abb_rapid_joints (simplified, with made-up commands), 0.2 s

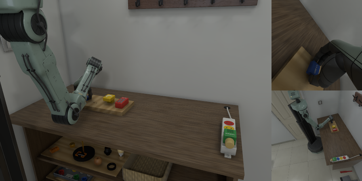R joints -57 14 107 35 -98 -75, 259 492 846, 18 21 -96, -75 66 0, 42, tips 19 23 149, 31 84 150, 8 84 150, -14 48 79. Torso joints 596. Base. Camera 223 -778 1347, 26 90 -36, 96 -29 -3
MoveAbsJ [-57.2,14.2,107.3,35.0,-98.0,-74.7], v10, fine, tool0;
g_MoveTo 42.3;
Set_thumb [19.4,22.5,148.7];
Set_index [31.0,83.7,149.8];
Set_middle [8.4,84.1,149.6];
Set_ring [-13.8,48.0,79.5];
Set_torso [596.2];
Set_base [0.0,0.0,0.0];

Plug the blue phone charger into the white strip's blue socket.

MoveAbsJ [-57.2,14.2,107.3,34.9,-98.0,-74.8], v10, fine, tool0;
g_MoveTo 25.3;
Set_thumb [20.4,42.5,144.7];
Set_index [30.0,73.7,147.8];
Set_middle [7.4,79.1,147.6];
Set_ring [-13.8,49.0,77.4];
